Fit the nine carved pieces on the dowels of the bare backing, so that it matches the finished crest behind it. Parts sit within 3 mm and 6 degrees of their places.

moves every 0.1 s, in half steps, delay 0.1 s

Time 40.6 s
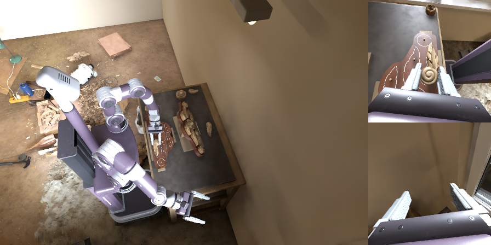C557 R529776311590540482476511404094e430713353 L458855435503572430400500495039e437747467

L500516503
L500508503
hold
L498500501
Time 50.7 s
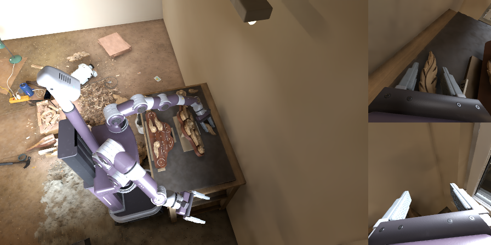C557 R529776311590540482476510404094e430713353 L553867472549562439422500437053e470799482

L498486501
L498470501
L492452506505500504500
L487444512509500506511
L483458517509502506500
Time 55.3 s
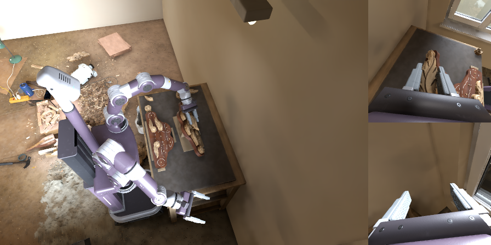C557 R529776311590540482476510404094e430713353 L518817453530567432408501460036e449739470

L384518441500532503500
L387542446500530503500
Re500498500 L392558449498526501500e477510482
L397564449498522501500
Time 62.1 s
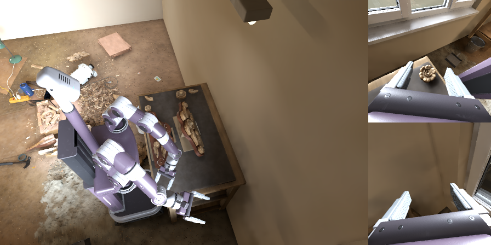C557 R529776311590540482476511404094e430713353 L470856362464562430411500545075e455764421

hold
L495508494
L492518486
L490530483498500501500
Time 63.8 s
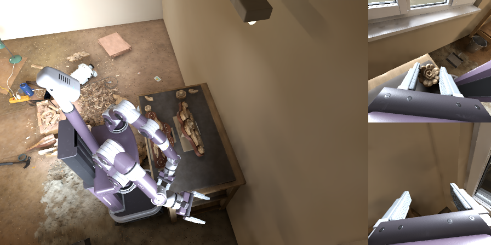C557 R529776311590540482476511404094e430713353 L468867358464561430411500545047e457773418

L498498501500500500490
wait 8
L500486503
L498470504
L494448505497500502500
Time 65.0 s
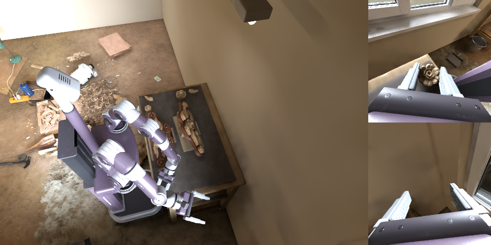C557 R529776311590540482476511404094e430713353 L468864358464561430411500545047e456771418

L489430508493504507500
L485414533484508516500
L482410560476508522500
L484414583473506524500
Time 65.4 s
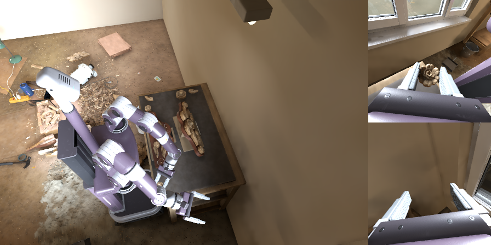C557 R529776310590540482476511404094e430713353 L465848365457550425412496548047e456762425

L489426594476504522500
L499448602483498514500
L507474609494492505500
L509508609504486495500
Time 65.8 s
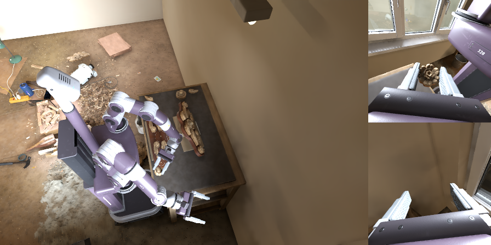C557 R529776311590540482476511404094e430713353 L465836385455537419411493546047e457757439

L514536608513482488500
L514554608521482485500
L513560604527484483500
L511552591527486486500
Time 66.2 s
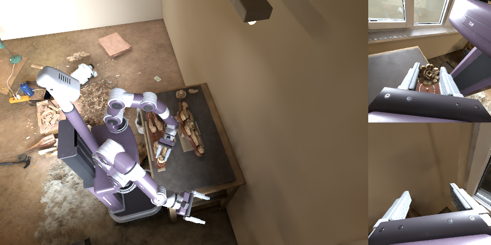C557 R529776311590540482476511404094e430713353 L468844405468548418406497535047e455756450

L508540573522490489500
L505526551514494492500
L503516532509498496500
L502508516
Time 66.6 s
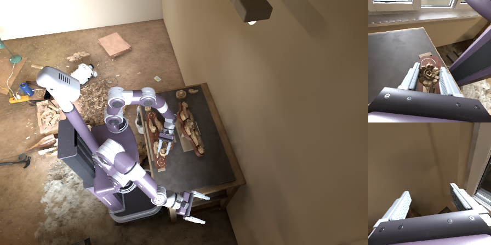C557 R529776311590540482476511404094e430713353 L470852419477560424404499528047e453756458

L499502506502500499500
hold
hold
L496500491
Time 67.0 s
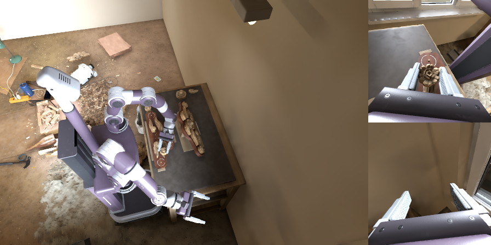C557 R529776311590540482476511404094e430713353 L470853420477561424404500528047e453756459

L494502477
L490502465
L486502456
L485504452
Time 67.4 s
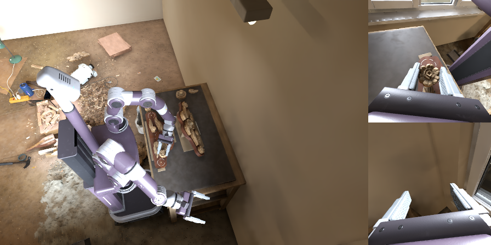C557 R529776311590540482476511404094e430713353 L468854413477561424404499529047e453756454

L486506453
L489512468
L493518483502498499500
L497516492
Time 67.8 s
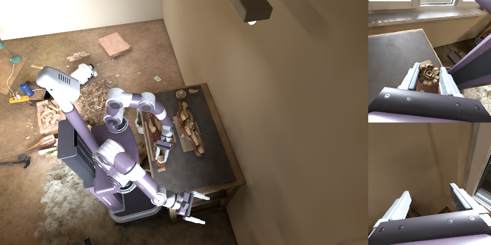C557 R529776311590540482476511404094e430713353 L466856405477562424404499528047e453757450

L498510497
hold
hold
hold
L498500501497502500500
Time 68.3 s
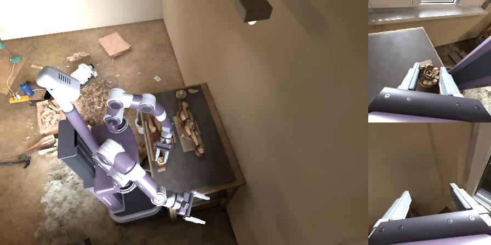C557 R529776311590540482476511404094e430713353 L466858405478562425404500528047e453758449

L497500502
L497502502
L497504500
L496504498
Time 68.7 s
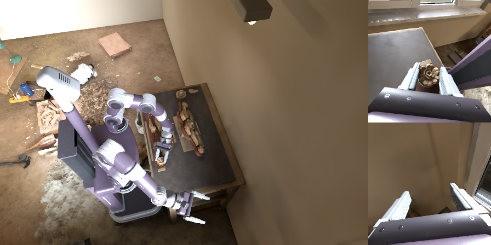C557 R529776311590540482476511404094e430713353 L466858405477561424404500529047e454759449

L496504498
L497504500
L498508501
L498510501
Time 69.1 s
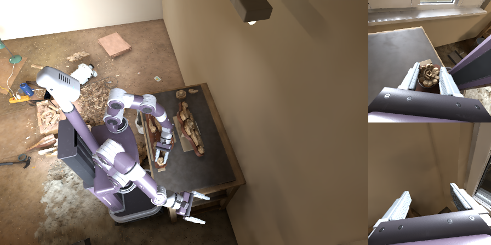C557 R529776311590540482476511404094e430713353 L466860405477561424404500529047e454760449

L498510501
L498510501
L498508501
L498498501
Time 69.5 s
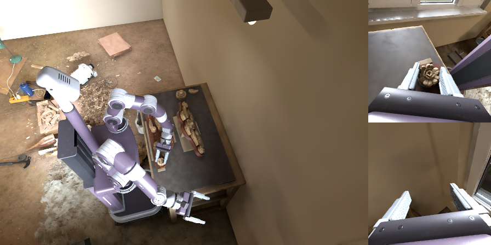C557 R529776311590540482476511404094e430713353 L466861405477560424404500529047e455762449

hold
hold
hold
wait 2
L498500501500500500510
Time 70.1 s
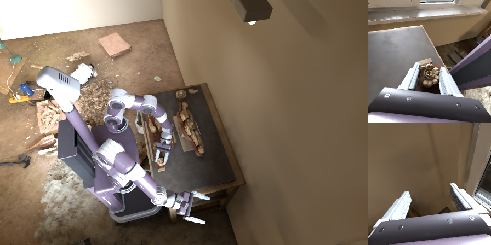C557 R529776311590540482476511404094e430713353 L466861405477561424404500529047e455761449

L498500501500500500509
hold
hold
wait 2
L498484501
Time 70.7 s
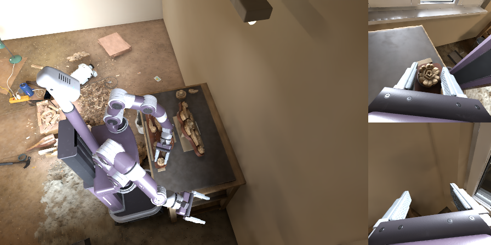C557 R529776311590540482476511404094e430713353 L466861405477561424404500529056e455761449

L497468502
L497448512500498500500
L491440529500494500500
L482456567500490500500
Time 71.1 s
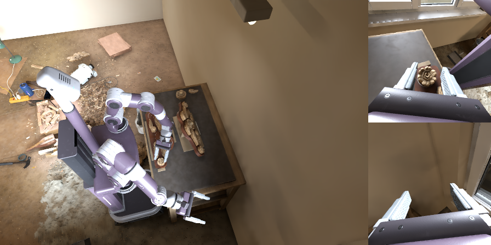C557 R529776311590540482476511404094e430713353 L465853406478561424404500527056e452756450

L470478603500486500519
L466492623498482501500
L467496625500480503500
L465496626501478502500
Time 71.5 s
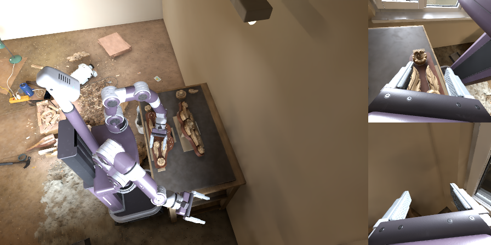C557 R529776311590540482476511404094e430713353 L460849428488561421401500516075e445749463

L464496622503476500500
L464500622503476500500
L466504623501476502500
L465506626501474502500
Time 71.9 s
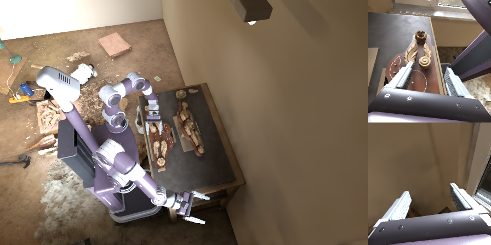C557 R529776311590540482476511404094e430713353 L452848456504561421400501495075e433749484

L467510625501474502500
L466512623501476502500
L466514623501476502500
L466518623503476500500
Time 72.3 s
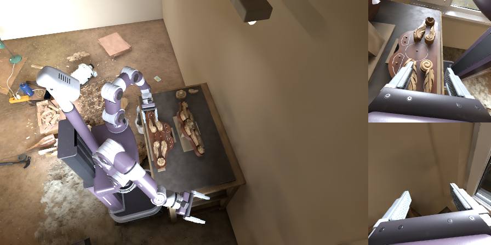C557 R529776311590540482476511404094e430713353 L445850483519560423403500476075e422754499

L467520622503478500500
L467518625501480502500
L466518621501480502500
L470516605503484500500
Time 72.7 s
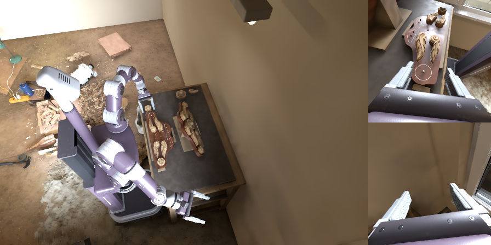C557 R529776311590540482476511404094e430713353 L440853505529561426407500463075e415761508

L475512582503490500500
L483508554501494502500
L489504533
L496502515
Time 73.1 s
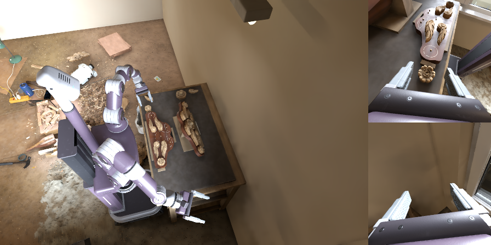C557 R529776311590540482476510404094e430713353 L435856521534561428410499457075e410770516

L499500506502498499500
hold
hold
L500498497
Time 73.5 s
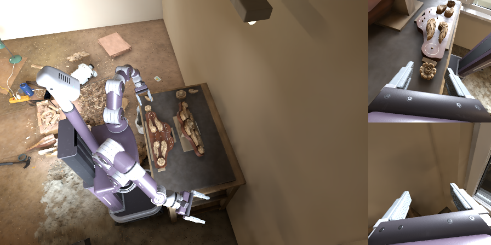C557 R529776311590540482476510404094e430713353 L435856522535561429410500456075e409771517

hold
L503502493
L508510484
L512522476501498502500
L515532472501496502500
L511534477
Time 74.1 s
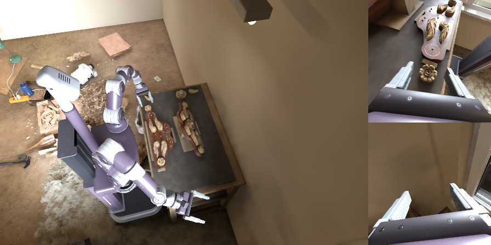C557 R529776311590540482476510404094e430713353 L436859520535562429410500456075e410771516

L505532486
L501524494
L499514498
hold
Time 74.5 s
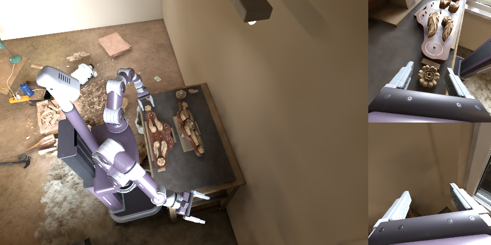C557 R529776311590540482476510404094e430713353 L438866517535562430411499455075e411775516

L500500500
L499498498502498499460
L499498498502500499460
L499498498500500500460
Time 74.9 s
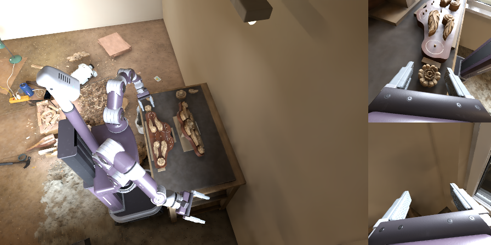C557 R529776311590540482476510404094e430713353 L438866517536562430411500454049e411776516

L500498500500500500490
L500498500500500500490
L499498498500500500490
hold
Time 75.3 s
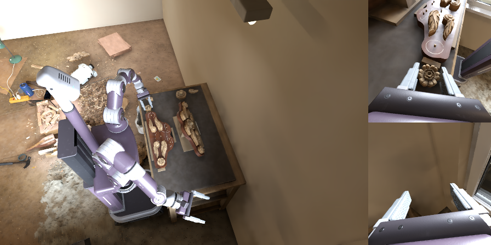C557 R529776311590540482476510404094e430713353 L438866517536562430411500454049e411776517

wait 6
L502498496
hold
hold
hold
L499486498
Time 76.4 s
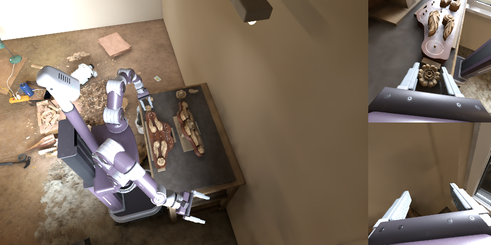C557 R529776311590540482476510404094e430713353 L438866516536562430411500454049e411776516

L500472497500498500500
L502458496500490500500
L504450492500480500500
L510456483500466500500
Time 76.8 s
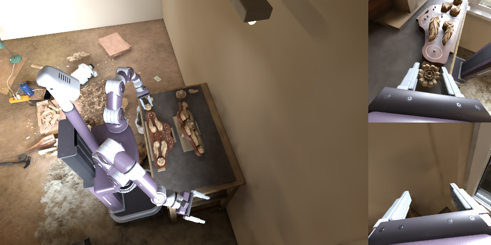C557 R529776311590540482476510404094e430713353 L439859516541562433415500448049e409768514

L516470471500456500500
L520482466499450498500e476458456
L520488466499448498500e477466450
L519490464500448500500e481468450
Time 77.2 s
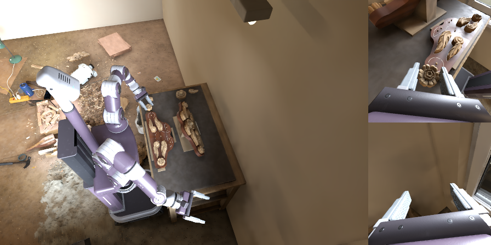C557 R529776311590540481475510404094e430713353 L442855511559562448434500425049e406760508

Re503498498 L518490463500450500500e485464452
L516492464500456500500
L513492466500464500500
L510494473500478500500
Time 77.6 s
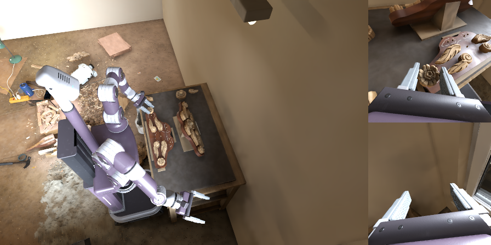C557 R529776311590540482475510404094e431713353 L446853502574562474466500406049e402752495

L506496481500488500500
L503498490497494500500
L500498497
L500498500500500500500
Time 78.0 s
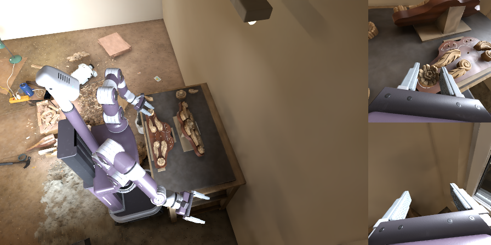C557 R529776311590540482476510404094e431712353 L447853500575562478472499404049e402751493

hold
hold
L500506500
L500514500
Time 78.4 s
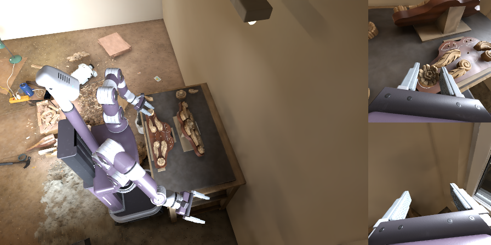C557 R529776311590540482476511404094e431712353 L447853500575562478472499404049e402751493

L500520500
L500520500502500499500
L500514500
L500508500
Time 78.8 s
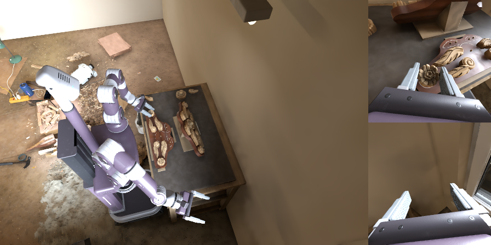C557 R529776311590540482476510404094e431712353 L447857500575562478472500404049e402754495

hold
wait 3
L500500500
L500502500498500501500
L500504497
